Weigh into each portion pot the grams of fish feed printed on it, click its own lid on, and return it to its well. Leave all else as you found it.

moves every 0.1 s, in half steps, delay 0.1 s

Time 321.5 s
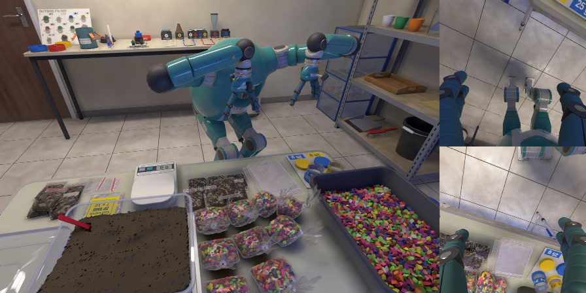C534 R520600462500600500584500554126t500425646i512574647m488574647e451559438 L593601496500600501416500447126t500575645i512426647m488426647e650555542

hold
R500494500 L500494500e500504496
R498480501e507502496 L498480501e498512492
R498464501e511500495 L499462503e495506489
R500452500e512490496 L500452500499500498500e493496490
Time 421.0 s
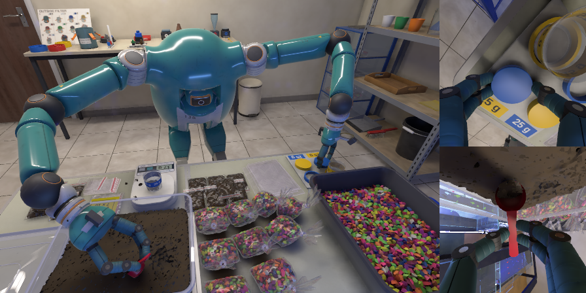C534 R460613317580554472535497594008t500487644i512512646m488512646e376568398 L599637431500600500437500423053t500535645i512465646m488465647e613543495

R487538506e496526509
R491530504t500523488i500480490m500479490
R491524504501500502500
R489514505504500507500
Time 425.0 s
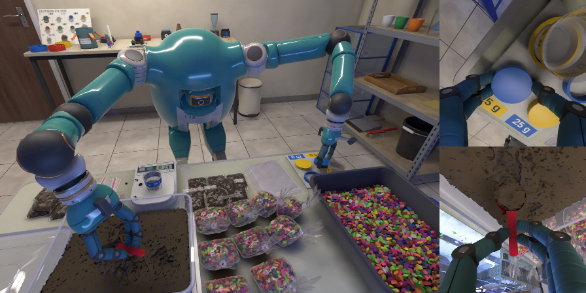C534 R455604319535593492538494592008t500487644i512512646m488512646e401571388 L599637431500600500437500423053t500535645i512465646m488465647e613543495

R502498535500502500500 L500484500
R502494562501504497500 L496464502
R505492589501506493500t500522489 L493448504
R505490605503506492500 L483434502
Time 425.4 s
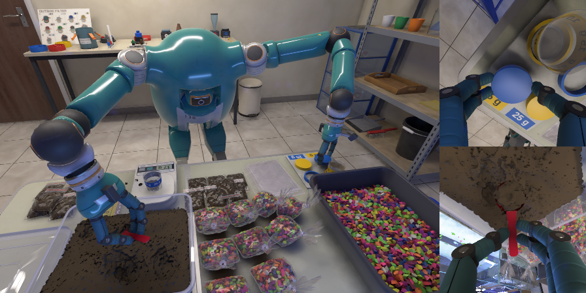C534 R456603329536593491540494592008t500487644i512512646m488512646e396576391 L598632431500600500437500423053t500535645i512465646m488465647e613541496

R507490613504506491500 L469426500
R506490615504506491500 L444430490
R506492615503506492500e454532537 L419438480
R506492611502506490500 L399448472
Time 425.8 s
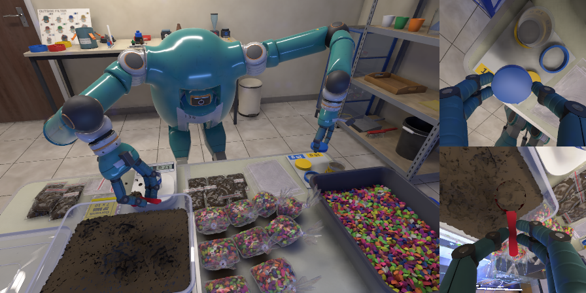C534 R457601353541591490544490589008t500487645i512512646m488512646e382584399 L589617430500600500437500423053t500535645i512465646m488465647e611536499

R505494607501504488500 L391454470501496502500
R501498596498502483500 L384464469501490502500e504544413
R496502582496500478500 L382472470500484500500e491544393
R493502566490500471500 L378480471500476500500e478544379
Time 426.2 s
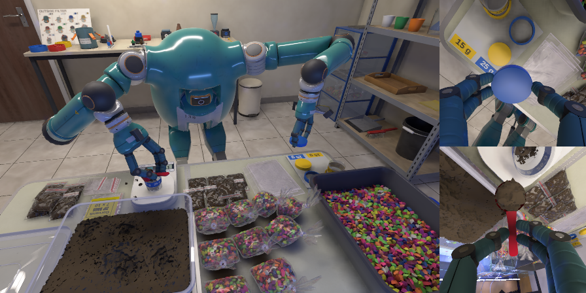C534 R458601374549586487545487588008t500487645i512512646m488512646e373590408 L565608424500600500440500420053t500535645i512465646m488465647e612544485

R490500552487498466500 L377484472501472502500e467544376
R486494534484498459500 L378486471501472502500e453534374
R481494521481498453500 L377488472500470500500
R476496514478498451500 L377488472500470500500
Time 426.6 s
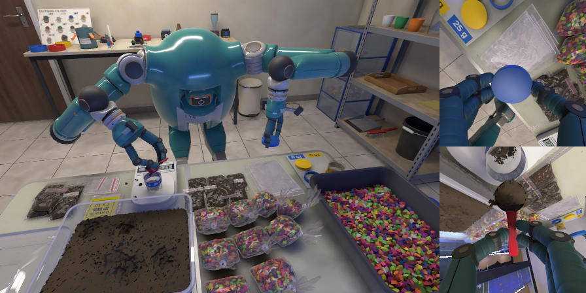C534 R456600384571568479541484590008t500487645i512512646m488512646e363601426 L539604418500600500457500410053t500535645i512465646m488465647e605553459

R472498512477500449500e513590634 L377486472501470502500
R472502512479500448500e533584633 L382486474501472502500
R472506512479500450500e547572624 L390488477500474500500
R472506512478500451500e560562611 L415492482498480501500
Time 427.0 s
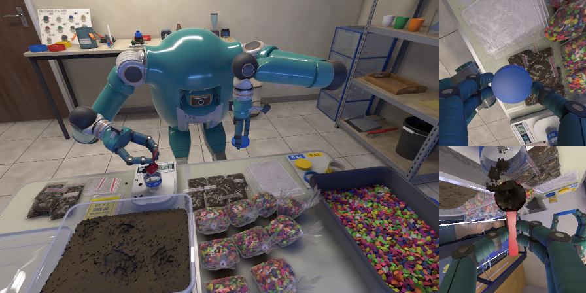C534 R451598386590532471535485592008t500487645i512512646m488512646e364619454 L513601413500600500477500403053t500535645i512465646m488465647e587555434

R473508513477500449500e574556595 L442494487499486503500
R475510513477498449500e583548577 L472498494
R475510513478500451500e589540558 L490500498500498500500
R475510513479500453500
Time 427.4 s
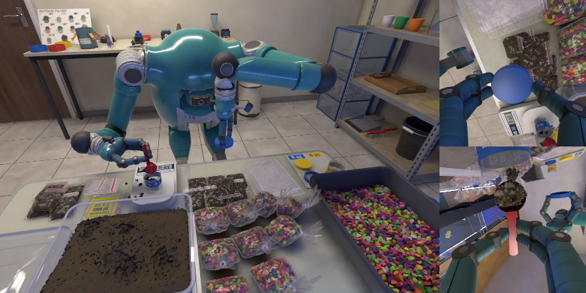C534 R445598388595491469530488595008t500487645i512512646m488512646e379631475 L503600411500600500485500401053t500535645i512465646m488465647e575555426

R477510512479500454500
R482508509484500463500
R490506507488498477500
R496502504495498489500
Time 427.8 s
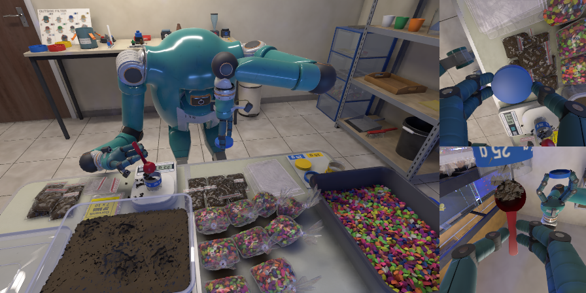C534 R440599391587459472528492596008t500487645i512512646m488512646e396637481 L503600410500600500485500401053t500535645i512465646m488465647e575555426

R498500501498500496500
hold
hold
hold
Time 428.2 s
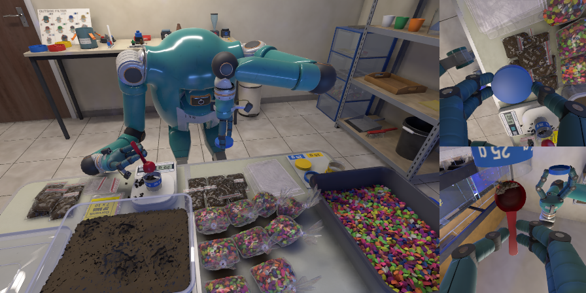C534 R439599391586456473527493596008t500487645i512512646m488512646e399638481 L503600410500600500485500401053t500535645i512465646m488465647e575555426

hold
hold
hold
hold
hold
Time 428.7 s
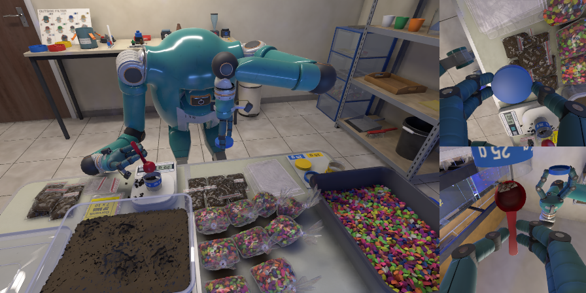C534 R439599391586456473527493596008t500487645i512512646m488512646e399638481 L503600410500600500485500401053t500535645i512465646m488465647e575555426

hold
Ri500480490m500478489
hold
hold
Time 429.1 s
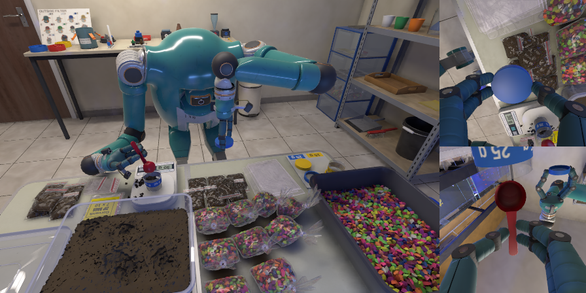C534 R439599391586456473527493596008t500487645i512512646m488512646e399638481 L503600410500600500485500401053t500535645i512465646m488465647e575555426

hold
R503492492504500507500
R507482483509500518500
R514470466513500531500
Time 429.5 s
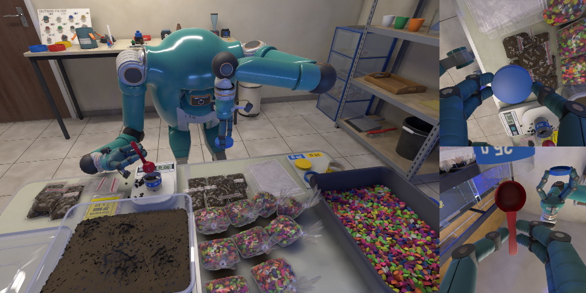C534 R440598390587460472527492596008t500486645i512512646m488512646e397637480 L503600410500600500485500401053t500535645i512465646m488465647e575555426

R520462450517500543500
R526460431521500550500
R531464415521500552500
R538472405521500550500
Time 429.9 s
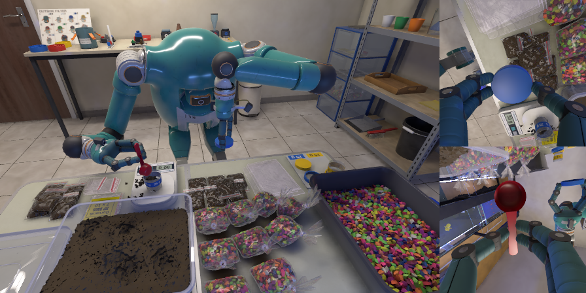C534 R445592378595494470530488595008t500486645i512512646m488512646e380631466 L503600410500600500485500401053t500535645i512465646m488465647e575555426

R541482403519502547500
R549500406516502541500
R560520410511500535500
R568536412505498529500
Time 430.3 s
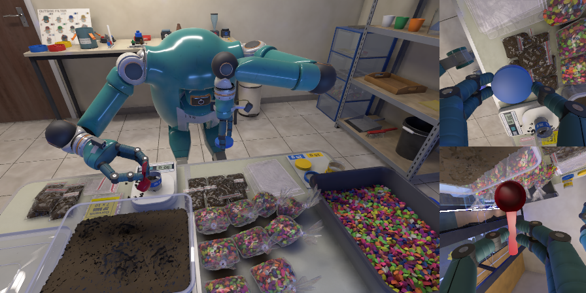C534 R455591358591529471534487593008t500486645i512512646m488512646e369614434 L503600410500600500485500401053t500535645i512465646m488465647e575555426

R572546417502496526500
R572548421501496524500
R569544428501496520500
R555536445501496515500
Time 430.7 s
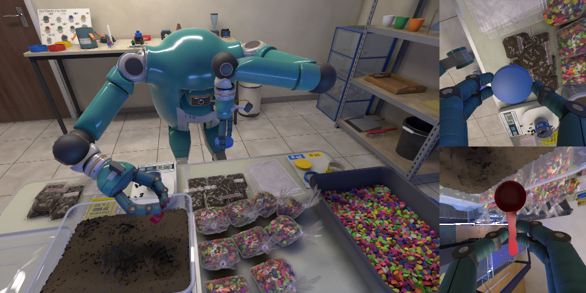C534 R469600340585546474533492594008t500486645i512512646m488512646e379606414 L503600410500600500485500401053t500535645i512465646m488465647e575555426

R538530465501498511500
R520542486501498506500
R505560497
R495564503
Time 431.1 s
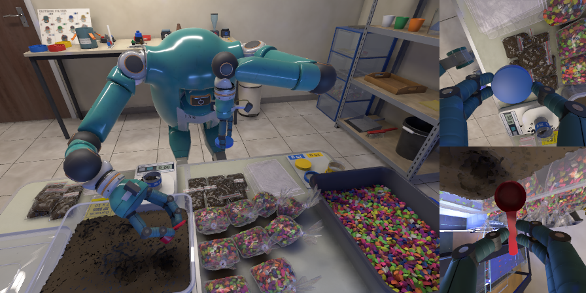C534 R476608334582552476532494595008t500486645i512512646m488512646e388603407 L503600410500600500485500401053t500535645i512465646m488465647e575555426

R489552505
R487538506
R489532505i500479490m500483491
R491526504
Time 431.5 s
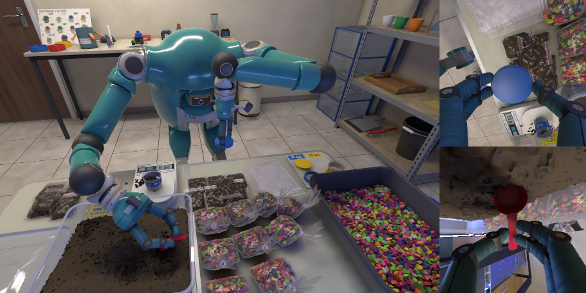C534 R474618334582552476532494595006t500487644i512512646m488509645e388608411 L503600410500600500485500401053t500535645i512465646m488465647e575555426

R493520504501500502500
R492512506504500507500
R487508506504500513500
R485506505506500517500
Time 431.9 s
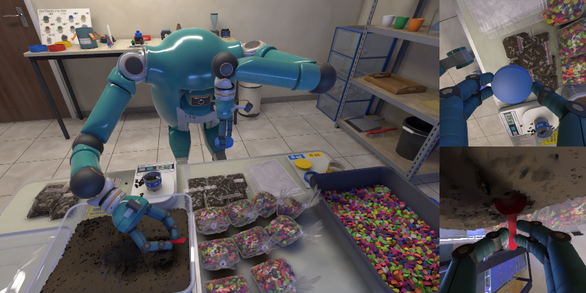C534 R472622336580555476532494595006t500487644i512512646m488509645e387609412 L503600410500600500485500401053t500535645i512465646m488465647e575555426

R487504504509500518500
R495494503512500523500
R502484499513500530500
R507470496513500531500
